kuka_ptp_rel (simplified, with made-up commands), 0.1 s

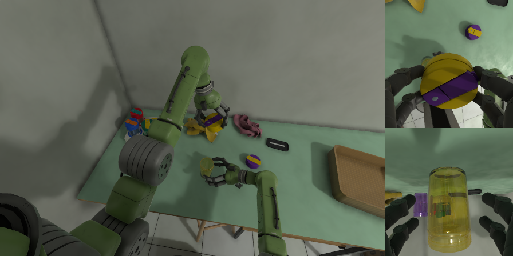R joints 6 -9 30 64 91 -90 -151, 529 -22 66, 31 85 -43, -94 34 1, 89, tips 19 -52 147, 18 52 147, -18 52 147, -18 -53 147. L joints -14 28 81 8 73 -142 157, 587 -7 343, 2 -30 -95, -16 -94 29, 61, tips 19 38 146, 18 -40 146, -18 -37 146, -18 37 146. Torso joints 737. Base. Camera 113 11 804, 68 10 -73, 14 -99 0

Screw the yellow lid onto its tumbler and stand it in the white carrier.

R: PTP_REL {A1 -0.81, A2 0.44, A3 -0.39, A4 -0.41, A5 -0.36, A6 1.12, A7 -0.41}
R: GRIP(89.0)
L: PTP_REL {A1 -0.01, A2 -0.03, A3 0.05, A4 0.00, A5 0.01, A6 -0.01, A7 0.02}
L: GRIP(46.8)
